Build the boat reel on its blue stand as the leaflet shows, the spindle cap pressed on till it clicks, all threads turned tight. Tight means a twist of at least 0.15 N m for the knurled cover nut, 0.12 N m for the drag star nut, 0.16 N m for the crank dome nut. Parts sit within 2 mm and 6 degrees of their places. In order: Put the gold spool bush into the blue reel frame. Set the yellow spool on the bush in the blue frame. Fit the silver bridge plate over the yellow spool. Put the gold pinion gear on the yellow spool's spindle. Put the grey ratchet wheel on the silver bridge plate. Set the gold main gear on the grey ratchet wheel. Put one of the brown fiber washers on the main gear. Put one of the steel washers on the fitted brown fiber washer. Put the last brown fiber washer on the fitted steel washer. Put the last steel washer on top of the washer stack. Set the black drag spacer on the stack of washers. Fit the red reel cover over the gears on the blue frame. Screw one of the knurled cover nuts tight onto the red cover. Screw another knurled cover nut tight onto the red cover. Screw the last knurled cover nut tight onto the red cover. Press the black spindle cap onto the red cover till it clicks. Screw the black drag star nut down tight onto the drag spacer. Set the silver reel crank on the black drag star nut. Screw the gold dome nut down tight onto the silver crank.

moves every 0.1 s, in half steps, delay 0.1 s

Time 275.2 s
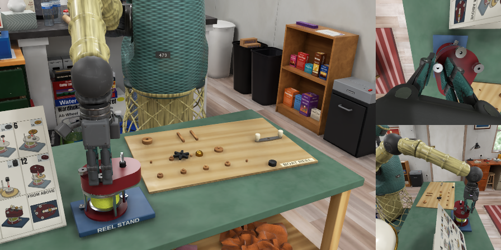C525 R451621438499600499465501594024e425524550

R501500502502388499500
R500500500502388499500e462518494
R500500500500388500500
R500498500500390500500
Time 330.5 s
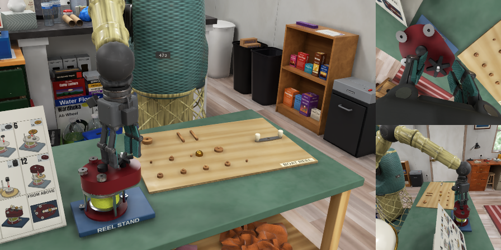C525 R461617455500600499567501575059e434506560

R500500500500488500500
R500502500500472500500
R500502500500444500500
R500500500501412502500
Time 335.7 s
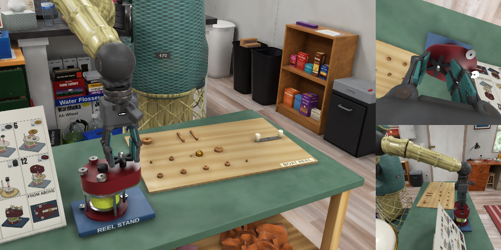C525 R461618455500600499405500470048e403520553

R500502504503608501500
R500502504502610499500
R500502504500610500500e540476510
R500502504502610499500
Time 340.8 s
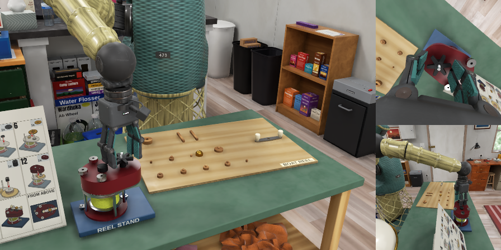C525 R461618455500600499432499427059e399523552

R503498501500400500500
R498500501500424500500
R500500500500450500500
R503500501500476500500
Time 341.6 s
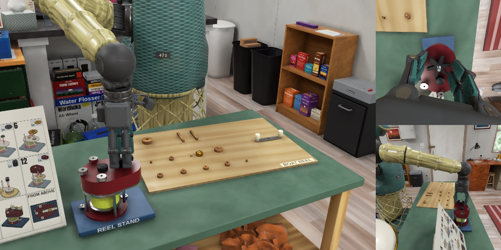C525 R461618455500600499505499400059e395529551

hold
hold
R501500502500508500500
R501500502500546500500e504492503
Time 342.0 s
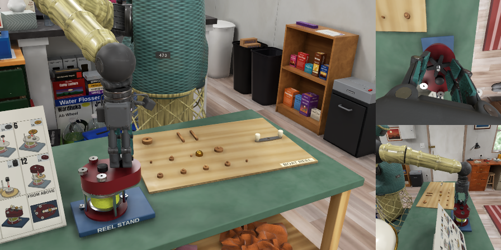C525 R461618455500600499505499400048e395529551

R501500502500586500500
R501500502500604500500e519476507
R501500502500608500500
R501500502500610500500e524472509
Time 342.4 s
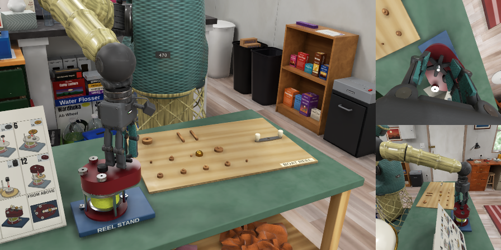C525 R461618455500600499455499411048e397526552

R499500503500610500500
R499500503500608500500e527472510
R499500503500608500500
R499500503500608500500e533474509
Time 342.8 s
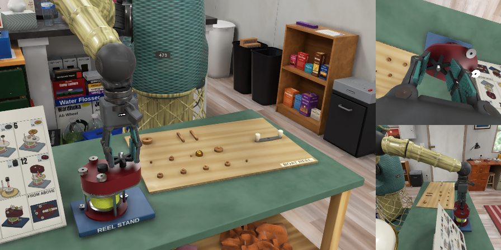C525 R461618455500600499402500481048e405518554

R499500503500608500500
R499500503500608500500e537476509
R499500503500608500500
R499500503500610500500e539478508
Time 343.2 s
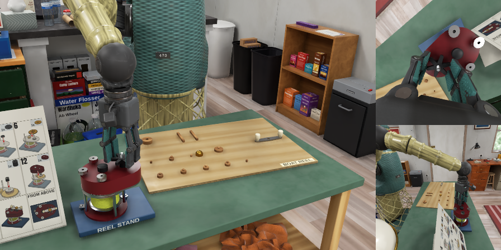C525 R461618455500600499418501558048e413513556

R499500503500610500500
R499500503502608499500
R499500503500606500500e545482510
R499500503500592500500
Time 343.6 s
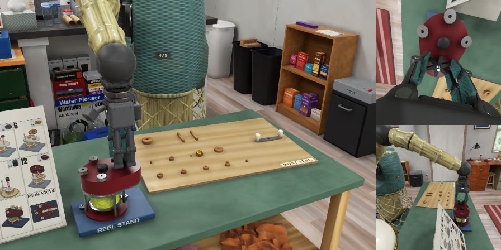C525 R461618455500600499486501599048e423509557

R497500504500574500500
R497500504500556500500
R497500504500544500500
R499500503500532500500
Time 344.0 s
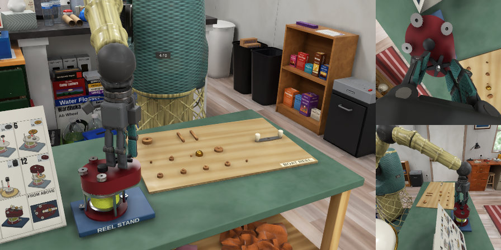C525 R462618455500600499532501595048e428507559

R499500503500524500500
hold
hold
hold
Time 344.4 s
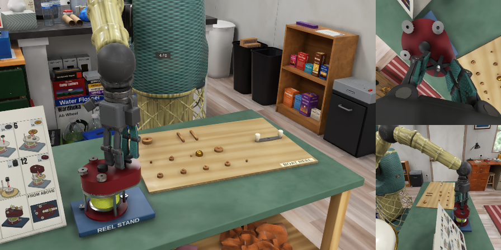C525 R462618455500600499549501587048e431507559

R500498500
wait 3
R500500500500500500511
hold
hold
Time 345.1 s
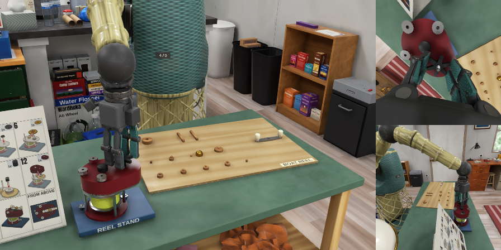C525 R461618455500600499549501587052e431507559

R501498502
R501494502
R499484503
R500466504500498500500
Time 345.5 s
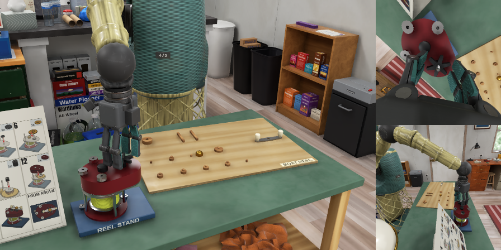C525 R461617455500600499549501587059e431506560

R505440506500492500500
R519424517500482500496
R543428539500474500500e503452534
R563448559501470502495e509452538
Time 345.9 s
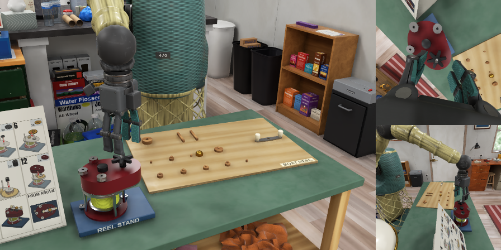C525 R463606457500600499543501590059e431501563

R573470570501468502500
R579488573503468501500
R580502575502468499500
R580510575502468499495
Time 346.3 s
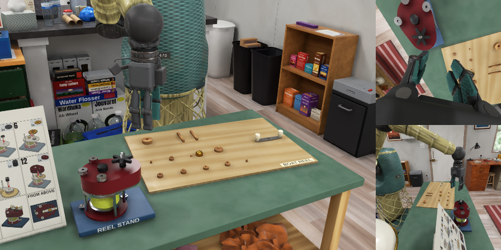C525 R480599472499600499518501598054e436489573

R579514573500470500500e521480521
R579516573500470500500
R579520573502468499500
R577522574502468499496
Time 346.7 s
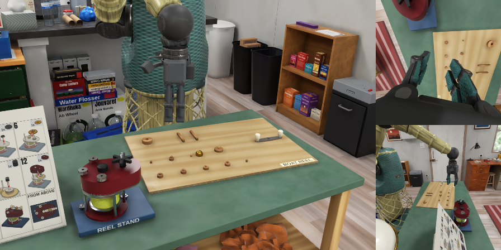C525 R495602486499600499498501600049e440486577

R578522571502468499500
R578522571502468499500e527496511
R579522573500468500500e528500509
R576522572500468500496
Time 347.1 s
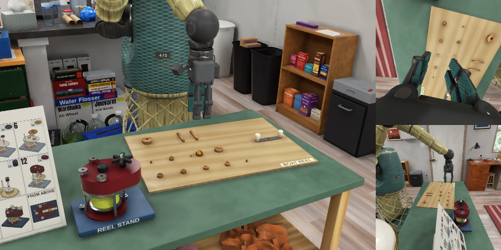C525 R512607502499600499474501596045e447484580

R576522572502470499500
R576524572502470499500
R578524571500468500500
R578526571500468500496e540510505
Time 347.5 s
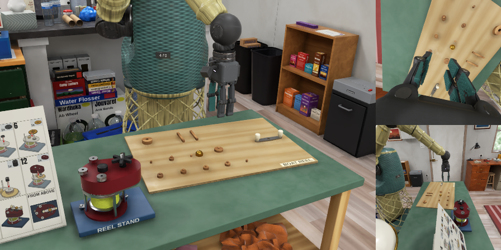C525 R531612519499600499450500586041e458485584

R576530572502468499500e538516500
R575534569502468499497e531524490
R575540569502468499500e520538473
R571546566499470498500e521544470
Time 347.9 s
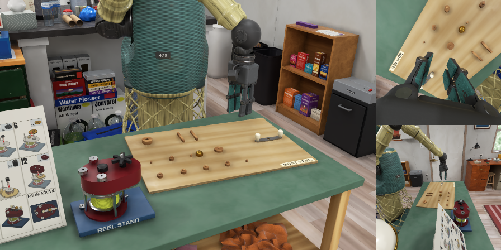C525 R548619534499600499430500572034e465490581

R565556562499470498500e523552465
R560564556502468499496e523564456
R547572542502470499500e515574448
R530570526500476500500e508570452
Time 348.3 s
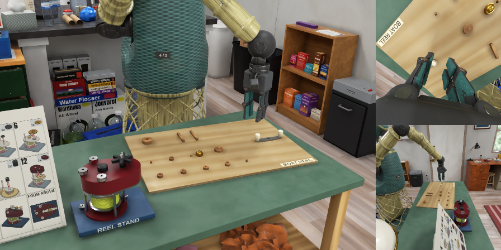C525 R560630546499600499417500556030e470499575

R513552514499484498500e501552464
R505528506499492498500e492532475
R499512503
hold
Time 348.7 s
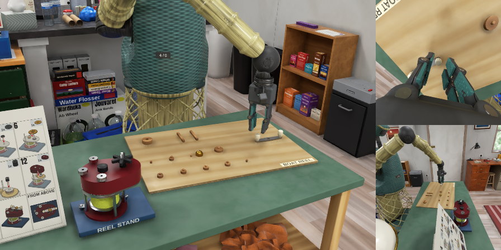C525 R565641549500600499411500545030e470511567

hold
hold
R501510502502498499500
R501524502
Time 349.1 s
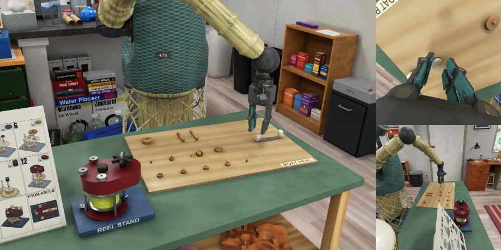C525 R565642549500600499411500545030e470511567

R501534502e500530482
R501536502e492540473
R500532500e495534480
R500520500e501516493
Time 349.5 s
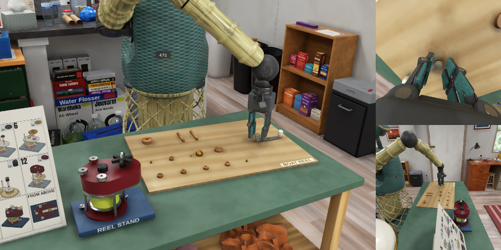C525 R565649550500600500410500544030e470517563

R501508502e502504499
hold
hold
R499500498500500500476
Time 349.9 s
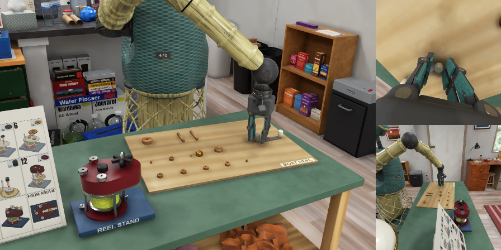C525 R565651550500600500410500544030e470519562

hold
hold
hold
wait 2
R490494494
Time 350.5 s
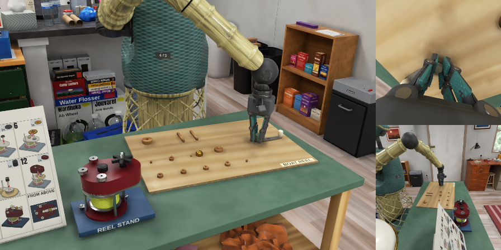C525 R565651549500600500410500544014e470519562

R478488482
R461478465
R446470452500498500500e439486484
R435462442e424484480
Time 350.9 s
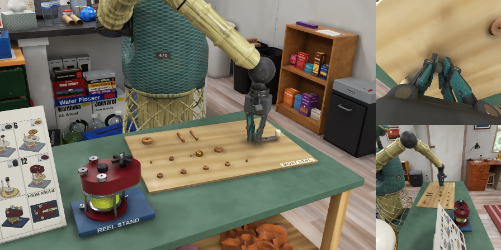C525 R559648544500600500410500544013e462517560

R428460437500498500500e421484482
R424458434500498500500e422484486
R424460434e422486488
R426458433500498500500e423486492
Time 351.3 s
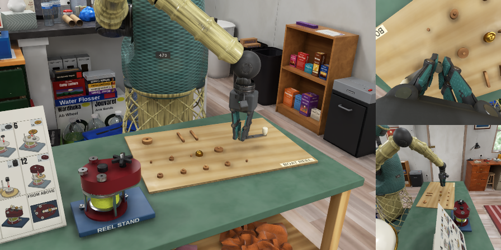C525 R545640532500600499409501542013e449514558

R424458434e426490493
R424458434501498502500e427492495
R424458434501498502500e430494498
R426458433500498500500e433494499
